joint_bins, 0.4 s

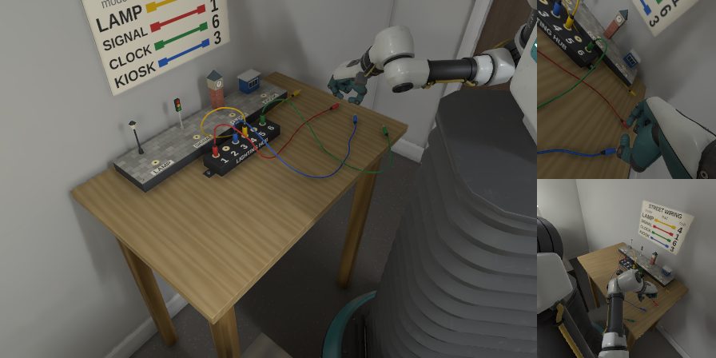R joints -29 33 130 -9 -80 51, 285 -399 69, -9 -18 -98, 84 -53 2, 6, tips 17 32 106, 18 62 108, 6 43 74, -10 40 66, -21 39 60. Torso joints 389. Base. Camera 362 514 633, 11 -72 -69, -99 -14 -1

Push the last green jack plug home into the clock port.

98 102 135 87 165 76 15 128 128 128 128 128 128 128 128 128 128 128 128 128 128 128 128 128 128 128
